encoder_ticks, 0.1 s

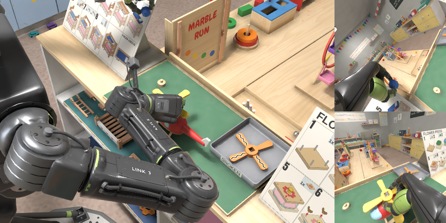R joints 59 27 -88 126 6 -95 140, 441 -6 131, 39 51 -76, 81 -58 2, 20, tips 16 22 124, 16 68 126, 7 45 63, -10 43 56, -22 41 51. L joints 109 73 -106 124 54 -49 44, 507 265 274, 34 4 -94, -89 33 -31, 13, tips 15 -27 124, 15 -65 126, 6 -45 63, -10 -43 56, -22 -41 51. Torso joints 400. Base. Camera 17 -716 994, 34 59 -73, 87 -50 0
2717,2360,1046,3484,2121,961,3643,20,16,22,124,16,68,126,7,45,63,-10,43,56,-22,41,51,3291,2879,848,3454,2665,1492,2551,13,15,-27,124,15,-65,126,6,-45,63,-10,-43,56,-22,-41,51,400,0,0,2048

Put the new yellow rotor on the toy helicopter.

2712,2361,1043,3478,2113,969,3644,4,18,43,119,19,48,119,7,45,63,-10,43,56,-21,40,52,3290,2878,847,3453,2665,1493,2550,0,15,-36,122,16,-55,123,6,-45,63,-11,-43,55,-22,-41,51,400,0,0,2048
